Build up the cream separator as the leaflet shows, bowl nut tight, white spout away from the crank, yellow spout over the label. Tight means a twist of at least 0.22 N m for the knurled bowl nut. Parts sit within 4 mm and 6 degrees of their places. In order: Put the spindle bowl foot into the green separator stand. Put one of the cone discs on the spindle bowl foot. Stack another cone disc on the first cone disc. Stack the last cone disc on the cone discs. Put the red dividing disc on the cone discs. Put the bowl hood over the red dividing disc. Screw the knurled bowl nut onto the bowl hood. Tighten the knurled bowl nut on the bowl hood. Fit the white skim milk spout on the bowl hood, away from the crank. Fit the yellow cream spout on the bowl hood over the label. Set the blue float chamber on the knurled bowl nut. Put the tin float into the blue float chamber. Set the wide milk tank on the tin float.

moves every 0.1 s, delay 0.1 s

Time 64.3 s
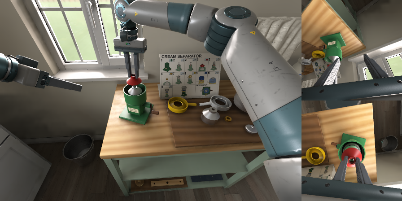C542 R476583380500600500403500523025e549523337 L419572347530571564409500542080e335534250

R501530499
R501523499
R502518498
hold
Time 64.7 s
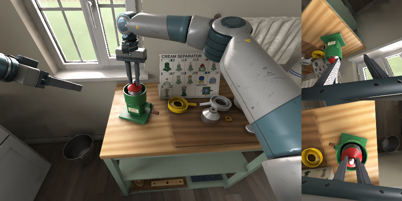C542 R476593380500600500403500523025e551529339 L419572347530571564409500542080e335534250

hold
R501502499
hold
hold
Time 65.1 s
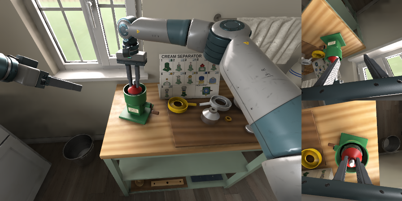C542 R476596380500600500403500523025e551530339 L419572347530571564409500542080e335534250

R501501499500500500516
hold
hold
hold
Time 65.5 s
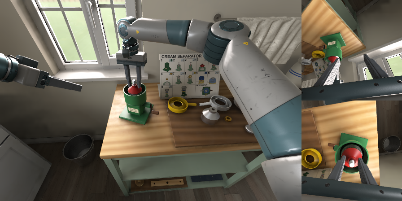C542 R476597380500600500403500523041e551530339 L419572347530571564409500542080e335534250

R502493499
R502485499
R501476499
R501469499
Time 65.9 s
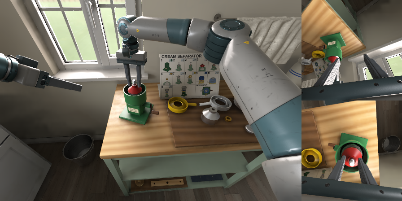C542 R476595380500600500403500523041e551530339 L419572347530571564409500542080e335534250

R507466498
R519466496
R536472494e531482495
R553479491e549486495
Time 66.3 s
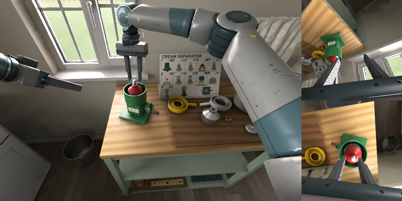C542 R478585380500600500403500523041e552525338 L419572347530571564409500542080e335534250

R566488489
R572496488
R574504488500500500505
R574511488
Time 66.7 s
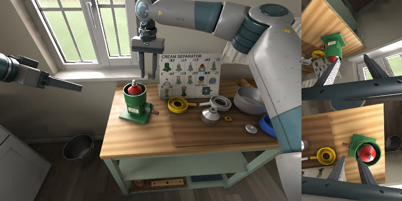C542 R497582377500600500403500523041e569522336 L419572347530571564409500542080e335534250

R573517488499500500508
R572522488e565515483
R571526488499500500505
R569528488
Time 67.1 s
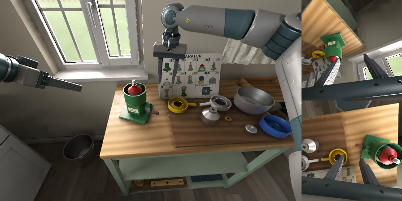C542 R519587374499600500403499523056e590525331 L419572347530571564409500542080e334535250

R569530488500500500505
R568531488
R568531489e552521473
R568531489e549519471
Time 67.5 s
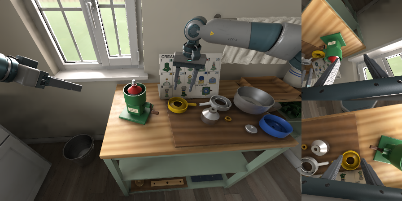C542 R539596370499600500403499523061e609531324 L419572347530571564409500542080e334535250

R568530489
R568531488
R567531489
R564531489
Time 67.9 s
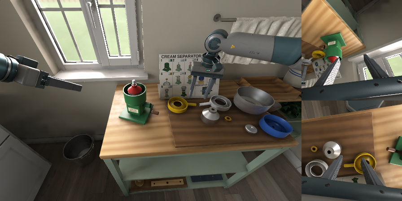C542 R560606367499600500403499523061e625537314 L419572347530571564409500542080e334535250

R558529490
R550527491
R538523493
R527519495
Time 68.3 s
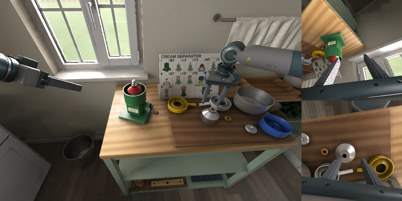C542 R577615365499600500403499523061e636544304 L419572347530571564409500542080e334535250

R516514497500500499500
hold
R504503498
hold
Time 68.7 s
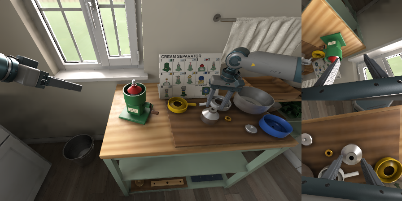C542 R582619364499600500403499523061e639547300 L419572347530571564409500542080e334535250

hold
R500499499
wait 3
R498499499
hold
